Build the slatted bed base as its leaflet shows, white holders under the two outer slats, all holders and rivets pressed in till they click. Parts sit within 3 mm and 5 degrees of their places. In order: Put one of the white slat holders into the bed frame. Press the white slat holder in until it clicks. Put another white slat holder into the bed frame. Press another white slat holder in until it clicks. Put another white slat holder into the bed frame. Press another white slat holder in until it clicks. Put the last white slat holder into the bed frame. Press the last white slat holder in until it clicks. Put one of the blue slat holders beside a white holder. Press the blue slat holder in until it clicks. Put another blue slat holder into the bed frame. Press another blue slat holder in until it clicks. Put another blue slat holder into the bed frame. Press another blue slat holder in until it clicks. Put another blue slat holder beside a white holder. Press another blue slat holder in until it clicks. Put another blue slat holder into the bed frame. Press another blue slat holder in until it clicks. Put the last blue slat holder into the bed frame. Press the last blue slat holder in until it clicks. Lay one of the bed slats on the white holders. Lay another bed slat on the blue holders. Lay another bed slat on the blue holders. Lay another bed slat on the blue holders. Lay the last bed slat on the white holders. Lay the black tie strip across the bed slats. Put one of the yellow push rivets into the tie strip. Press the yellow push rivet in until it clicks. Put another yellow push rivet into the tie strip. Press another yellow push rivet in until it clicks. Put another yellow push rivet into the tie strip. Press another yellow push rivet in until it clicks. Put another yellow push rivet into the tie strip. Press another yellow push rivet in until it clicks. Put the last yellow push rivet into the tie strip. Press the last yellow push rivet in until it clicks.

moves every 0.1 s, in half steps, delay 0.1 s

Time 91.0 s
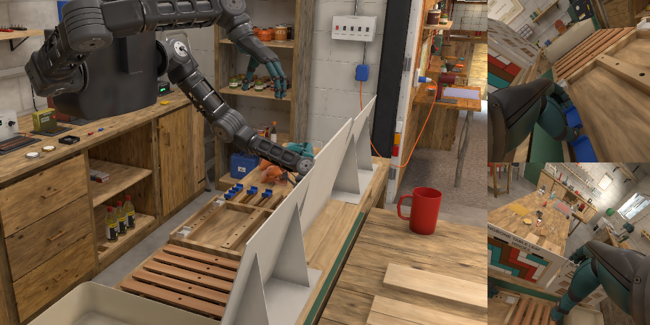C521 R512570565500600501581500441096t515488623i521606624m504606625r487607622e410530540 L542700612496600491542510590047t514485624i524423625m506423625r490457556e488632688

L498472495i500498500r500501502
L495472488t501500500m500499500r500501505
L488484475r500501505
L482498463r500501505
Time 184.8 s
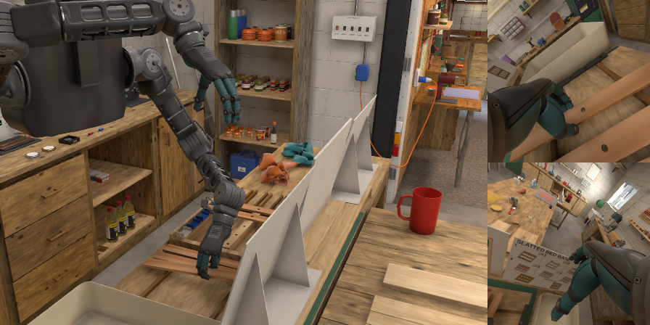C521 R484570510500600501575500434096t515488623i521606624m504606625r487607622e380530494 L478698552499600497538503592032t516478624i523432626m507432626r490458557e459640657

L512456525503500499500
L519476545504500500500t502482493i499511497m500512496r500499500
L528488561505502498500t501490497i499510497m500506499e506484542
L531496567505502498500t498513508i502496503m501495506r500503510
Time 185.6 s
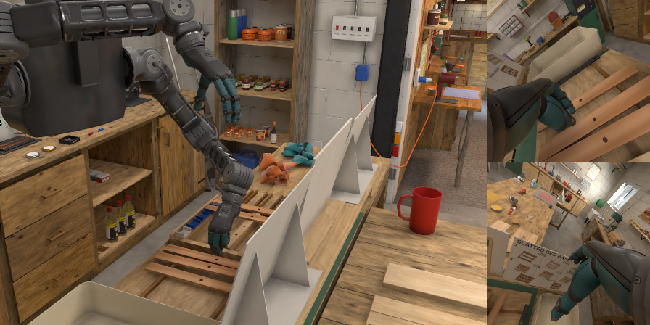C521 R484570509500600501575500434096t515488623i521606624m504606625r487607622e380530494 L484690566500600500539500592003t515462624i524443626m506446625r490460566e462635669

L497500494t500520500i500483500m500479500
L494500483i500480500m500479500
L490504472t500514499i500487499
L490506465497502501500
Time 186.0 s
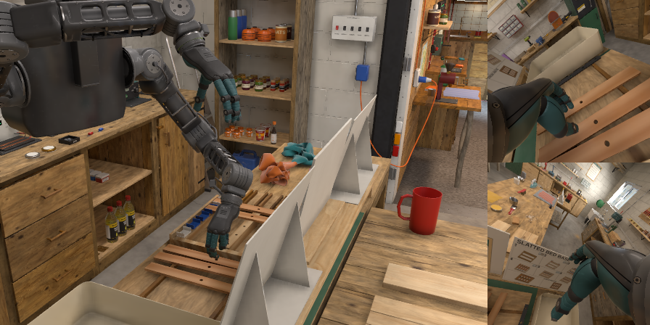C521 R484570510500600501575500434096t515488623i521606624m504606625r487607622e380530494 L483690564500600501539499592037t515479625i524427626m506427626r490460566e462636668

L487510454496504503500
L484514446496504503500i500499500
L487520449
L489526462497502501500
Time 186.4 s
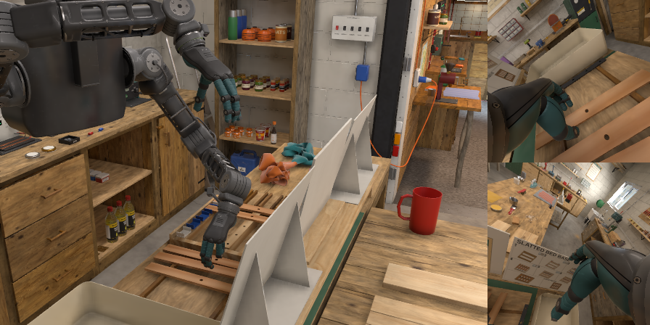C521 R484570510500600501575500434096t515488623i521606624m504606625r487607622e380530494 L481693554499600499541502591043t515482624i524424625m506424626r490460566e462638660

L494534478
L496536486
L498532495
L501522498
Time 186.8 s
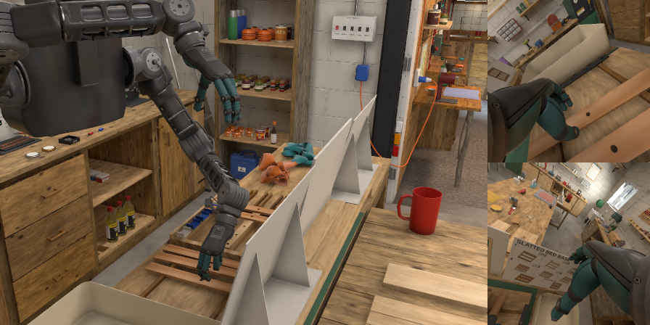C521 R484570510500600501575500434096t515488623i521606624m504606625r487607622e380530494 L479700549498600498542503591043t515482624i524424625m506424626r490460566e460640654

L502512501
hold
hold
hold
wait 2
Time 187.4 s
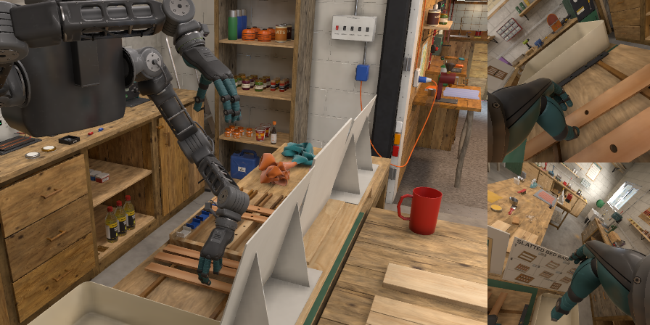C521 R484570510500600501575500434096t515488623i521606624m504606625r487607622e380530494 L480702549498600498542503591043t515482624i524424625m506424626r490460566e460640653

hold
L500508500
L502516501499498502500
L500520500
L500518500
L500514500
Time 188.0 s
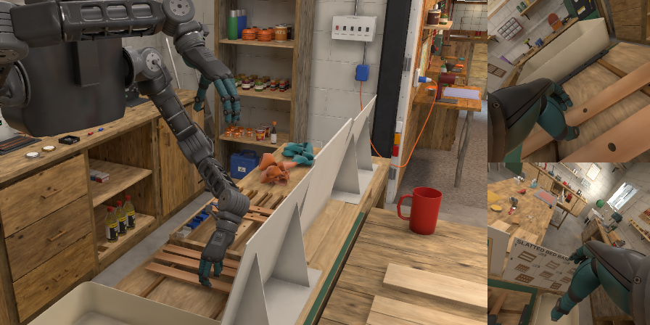C521 R484570510500600501575500434096t515488623i521606624m504606625r487607622e380530494 L480704549498600497541503591043t515482624i524424625m506424626r490460566e459641652

L500512500
L500510500
L500508500
L500504500
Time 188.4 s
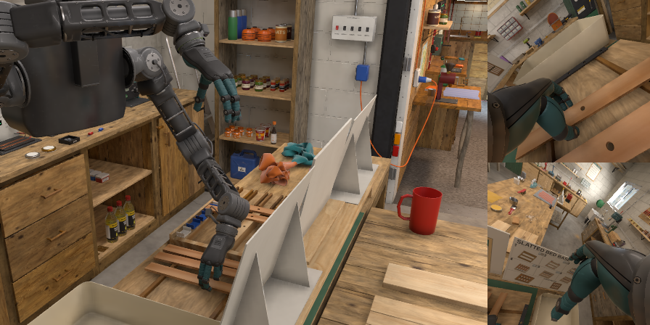C521 R484570510500600501575500434096t515488623i521606624m504606625r487607622e380530494 L480707549498600497541504591043t515482624i524424625m506424626r490460566e458641652

hold
Lt500495500i500504500m500505500
hold
Lt500495500i500504500m500505500
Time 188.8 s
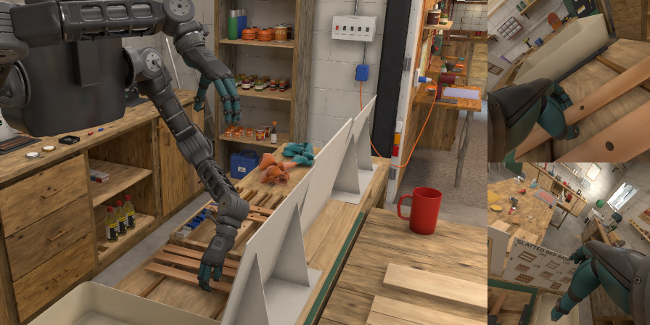C521 R484570510500600501575500434096t515488623i521606624m504606625r487607622e380530494 L480708549498600497541504591039t515480624i524426625m506426626r490460566e458641651

Lt500499500i500504500
Lt500501500i500499500m500501499
Lt501488498i500505499m500507498r500500499
Lt502474493i499510498m500512496r500500497
Lt503466488i498516496m499516494
Lm499516494r500500497
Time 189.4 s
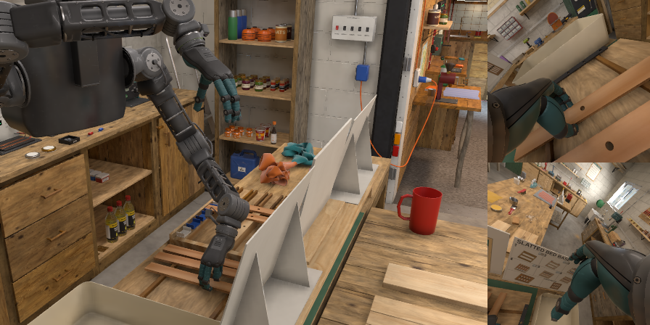C521 R484570510500600501575500434096t515488623i521606624m504606625r487607622e380530494 L480708549498600497541504591033t515477624i524429625m507429625r490460564e458641651

Lt503468488i498517495m499518493r500500497
Lt503468489
Lr500500497
hold
Lr500499497
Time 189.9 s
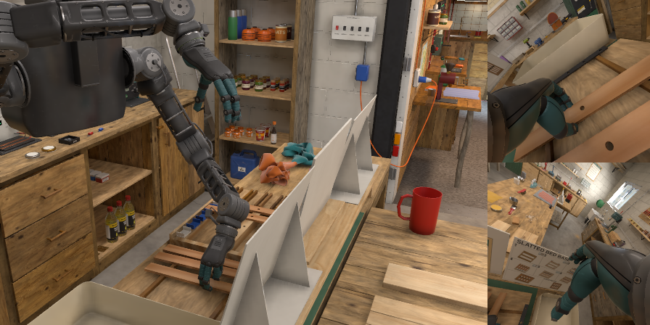C521 R484570510500600501575500434096t515488623i521606624m504606625r487607622e380530494 L480708549498600497541504591032t515476624i523429625m506430625r490460560e458641651

hold
L500490500
L500474500m499517494r500499498
L502454501
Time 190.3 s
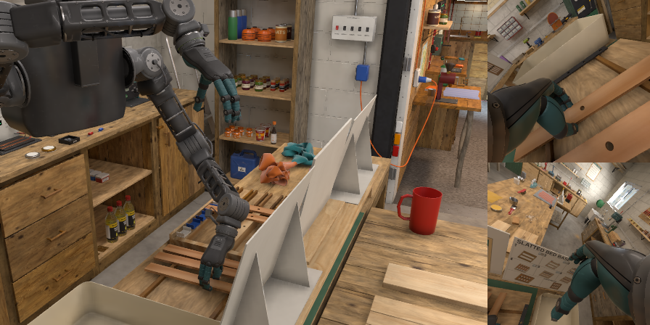C521 R484570510500600501575500434096t515488623i521606624m504606625r487607622e380530494 L480707549498600497541504591032t515476624i523429625m506430625r490459557e458641652

L502438501
L504436505
L507448513501500498500
L511464526503500499500
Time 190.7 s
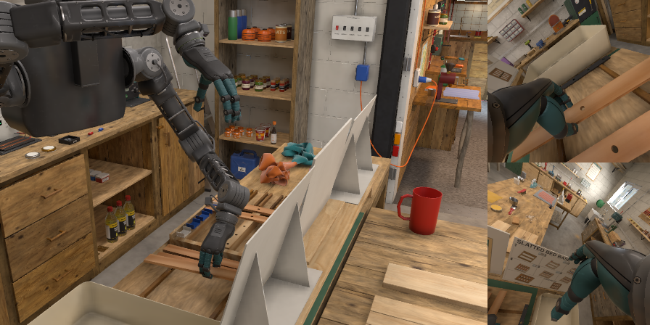C521 R484570510500600501575500434096t515488623i521606624m504606625r487607622e380530494 L480696550498600497541503591032t515476624i523429625m506430625r490458556e461639655

L517478544504500500500
L526488560505500498500
L533496577508500498500
L536500588510500499500
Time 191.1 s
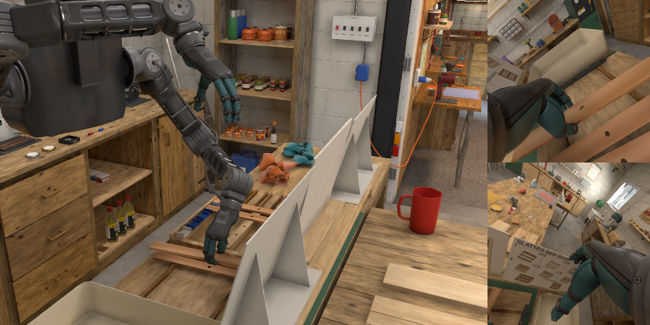C521 R484570510500600501575500434096t515488623i521606624m504606625r487607622e380530494 L484690558499600500541501591032t515476624i523429625m505430625r490458556e463637662

L539500595510500499500
L541500596508502498500
L542500598508500498500e503468561
L542500598510500499500
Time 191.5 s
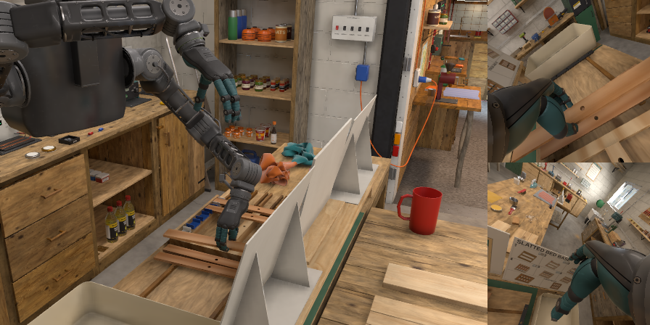C521 R484570510500600501575500434096t515488623i521606624m504606625r487607622e380530494 L491690578501600506541494591032t515476624i523429625m505430625r490458556e465630675

L542500598510500499500
L543500597510500499500
L541500596510500499500
L539500595510500499500
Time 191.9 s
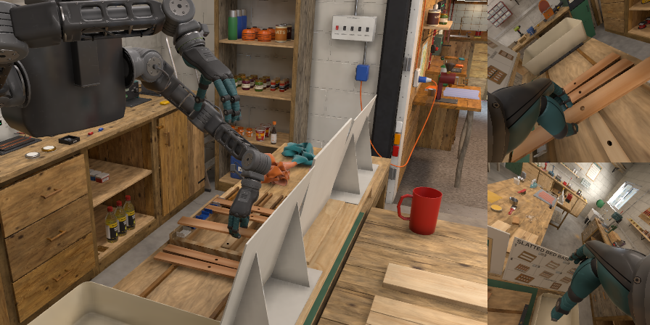C521 R484570510500600501575500434096t515488623i521606624m504606625r487607622e380530494 L500690598503599512541488591032t515476624i523429625m505430625r490458556e466622687

L538500592509500496500
L534500583508500498500
L529500571507500499500t502468488m500517494r500499500
L523504554505500498500
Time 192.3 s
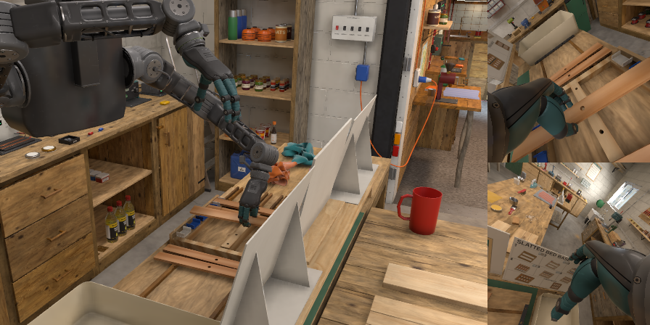C521 R484570510500600501575500434096t515488623i521606624m504606625r487607622e380530494 L508690617504598518540482590032t515476624i523429625m505430625r490458556e466614696

L517512539505500498500
L510520524
L505522512
L501516503
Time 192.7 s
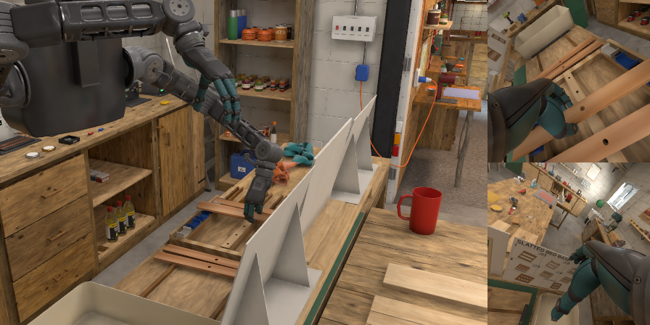C521 R484570510500600501575500434096t515488623i521606624m504606625r487607622e380530494 L512692626505598521540479589032t515476624i523429625m506430625r490457556e466611698

hold
L500502500
hold
hold
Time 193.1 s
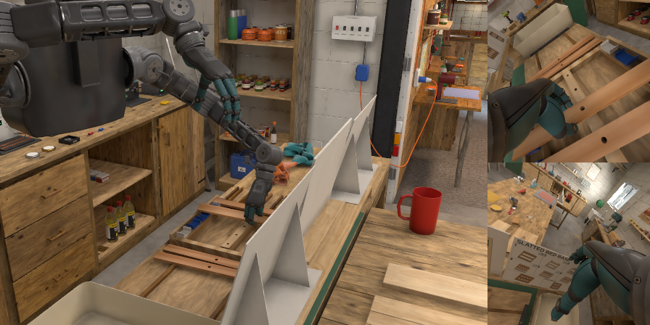C521 R484570510500600501575500434096t515488623i521606624m504606625r487607622e380530494 L512695626505598521540479589032t515476624i523429625m506430625r490457556e466612698

hold
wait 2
L498506499499500497500
L498514499
L498518499
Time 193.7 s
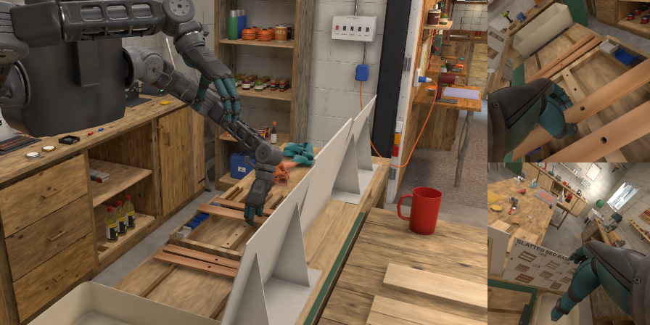C521 R484570510500600501575500434096t515488623i521606624m504606625r487607622e380530494 L512695626506598521540478589032t515476624i523429625m506430625r490457556e465612698

L500514500
L497510501
L495508502
L495506502501500503500
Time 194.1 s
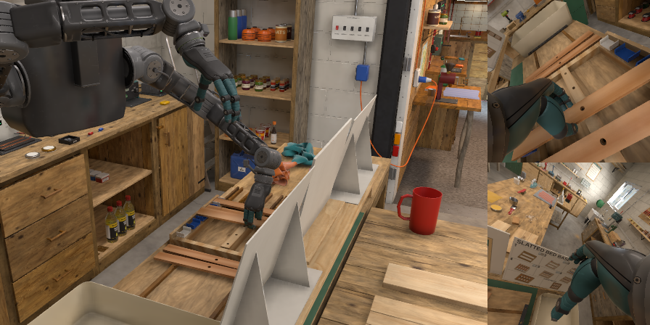C521 R484570510500600501575500434096t515488623i521606624m504606625r487607622e380530494 L512698626506598521540478589032t515476624i523429625m506430625r490457556e465614697

L496506498
L497504494501500503500
L496502491
L499500490
